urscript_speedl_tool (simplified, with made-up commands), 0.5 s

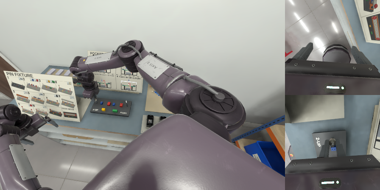R -326 603 439, -12 99 1, 13 0 99, 18. L -512 574 192, 0 100 0, 65 0 76, 110. Base. Head -49 52. Camera 680, 0 79 62, 100 0 0

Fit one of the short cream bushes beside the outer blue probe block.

right: speedl(in_tool([-0.008, 0.001, 0.063, 0.00, 0.00, 0.02]), a=5)
right: rq_move(255)
left: speedl(in_tool([0.000, 0.000, 0.000, 0.00, 0.00, 0.00]), a=5)
left: rq_move(0)
set_base([0.000, 0.000, 0.000])
set_head([0.00, 0.00])
